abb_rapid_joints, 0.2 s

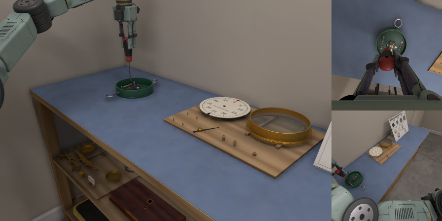R joints -50 112 88 52 74 104 -23, 815 244 207, 1 0 -100, 32 -95 0, 31. Torso joints 619. Base. Camera 201 -767 444, 56 71 -42, 77 -63 -3
MoveAbsJ [-50.4,111.8,88.1,52.1,73.9,104.3,-22.8], vmax, fine, tool0;
g_MoveTo 31.1;
Set_torso [618.5];
Set_base [0.0,0.0,0.0];

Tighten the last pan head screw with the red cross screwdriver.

MoveAbsJ [-49.8,110.8,86.7,51.2,75.4,105.3,4.8], vmax, fine, tool0;
g_MoveTo 21.9;
Set_base [0.0,-0.1,0.0];
